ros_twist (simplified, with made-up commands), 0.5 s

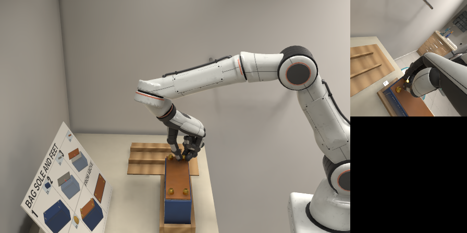R 558 -94 140, 1 -1 -100, -82 -57 -1, 6, tips 21 53 176, 34 80 178, 9 80 177, -14 58 82, -31 58 75. Base. Camera 431 1058 862, 12 -89 -45, -99 -16 4

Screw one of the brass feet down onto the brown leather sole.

twist: {linear: {x: -0.003, y: 0.002, z: 0.008}, angular: {x: -0.02, y: 0.00, z: 1.59}}
gripper: {position: 0.013}
thumb: {thumb_x: -0.002, thumb_y: -0.024, thumb_z: 0.005}
index: {index_x: 0.002, index_y: 0.016, index_z: 0.004}
middle: {middle_x: 0.000, middle_y: 0.014, middle_z: 0.003}
ring: {ring_x: 0.000, ring_y: 0.000, ring_z: 0.002}
little: {little_x: -0.001, little_y: 0.000, little_z: 0.003}
cmd_vel: {linear: {x: 0.000, y: 0.000}, angular: {z: 0.000}}
